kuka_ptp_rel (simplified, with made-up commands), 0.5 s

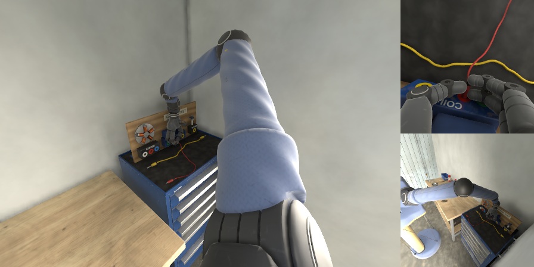R joints -33 123 -3 81 -52 32 14, 651 -867 52, 1 -1 -100, 5 100 -1, 0, tips 0 -12 159, 15 10 160, -15 11 161. Torso joints 717. Base. Head -64 27. Camera 95 -93 602, 39 -80 -46, -90 -44 0

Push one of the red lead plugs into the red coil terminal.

PTP_REL {A1 0.04, A2 -0.10, A3 -0.09, A4 -0.02, A5 0.05, A6 -0.03, A7 -0.08}
GRIP(117.1)
SET_thumb({thumb_x 0.0, thumb_y -81.2, thumb_z 31.3})
SET_index({index_x 0.0, index_y 81.1, index_z 29.2})
SET_middle({middle_x 0.0, middle_y 75.6, middle_z 29.0})
